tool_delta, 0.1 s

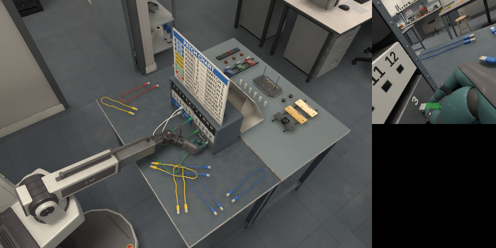R 103 1340 848, 75 43 50, 53 8 -85, 0, tips 13 43 122, 15 64 123, 7 33 70, -8 28 64, -17 31 56. Base. Camera 1400, 0 80 59, 100 0 0

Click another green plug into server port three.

R502497509501500504500t510542470i509454476m500499500r500500499l501500501 B500500500
